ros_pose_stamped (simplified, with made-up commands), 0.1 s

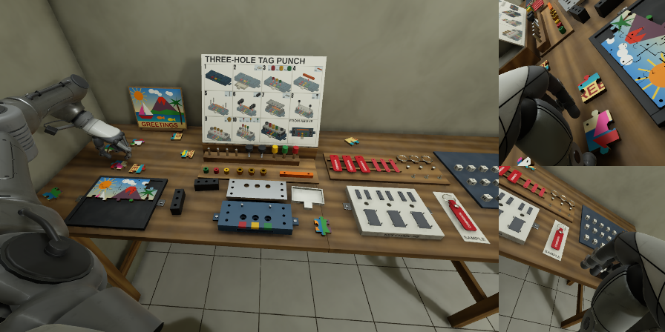R 479 -426 1049, 0 0 -100, 99 14 0, 104, tips 9 -10 133, 25 112 135, 7 113 135, -11 113 131. L 455 750 864, 1 0 -100, -42 91 0, 31, tips 14 -18 122, 16 -83 124, 7 -47 80, -11 -43 71. Base. Head 28 42. Camera 128 40 1383, 66 35 -67, 47 -88 0
right_pose: {position: {x: 0.4794, y: -0.4263, z: 1.0495}, orientation: {x: 0.655, y: 0.755, z: 0.000, w: 0.002}}
right_gripper: {position: 0.1037}
right_thumb: {thumb_x: 0.0088, thumb_y: -0.0100, thumb_z: 0.1331}
right_index: {index_x: 0.0249, index_y: 0.1123, index_z: 0.1349}
right_middle: {middle_x: 0.0065, middle_y: 0.1127, middle_z: 0.1353}
right_ring: {ring_x: -0.0114, ring_y: 0.1131, ring_z: 0.1313}
left_pose: {position: {x: 0.4550, y: 0.7496, z: 0.8641}, orientation: {x: -0.213, y: 0.977, z: 0.000, w: 0.003}}
left_gripper: {position: 0.0307}
left_thumb: {thumb_x: 0.0144, thumb_y: -0.0183, thumb_z: 0.1223}
left_index: {index_x: 0.0163, index_y: -0.0828, index_z: 0.1237}
left_middle: {middle_x: 0.0070, middle_y: -0.0475, middle_z: 0.0798}
left_ring: {ring_x: -0.0106, ring_y: -0.0435, ring_z: 0.0712}
base: {forward: 0.0000, left: 0.0000, turn_left: 0.000}
head: {pan: 0.484, tilt: 0.729}

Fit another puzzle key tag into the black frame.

right_pose: {position: {x: 0.4792, y: -0.4266, z: 1.0495}, orientation: {x: 0.655, y: 0.755, z: 0.000, w: 0.001}}
left_pose: {position: {x: 0.4548, y: 0.7435, z: 0.8520}, orientation: {x: -0.171, y: 0.985, z: -0.002, w: 0.001}}
left_gripper: {position: 0.0303}
left_thumb: {thumb_x: 0.0140, thumb_y: -0.0183, thumb_z: 0.1223}
left_index: {index_x: 0.0160, index_y: -0.0826, index_z: 0.1238}
left_middle: {middle_x: 0.0071, middle_y: -0.0475, middle_z: 0.0799}
left_ring: {ring_x: -0.0106, ring_y: -0.0437, ring_z: 0.0705}
